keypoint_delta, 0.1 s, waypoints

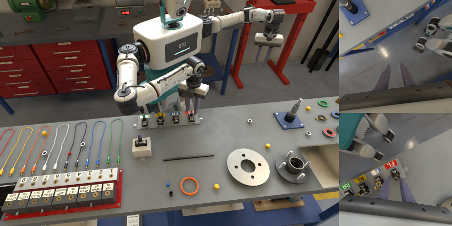R 89 719 690, 0 100 0, 88 0 -47, 30. L 495 655 986, 0 100 0, -97 0 25, 34. Base. Camera 797, -2 73 68, 100 3 0

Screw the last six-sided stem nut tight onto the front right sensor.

R494479473497500496501500504 L500500500504501499495501502 B500500500
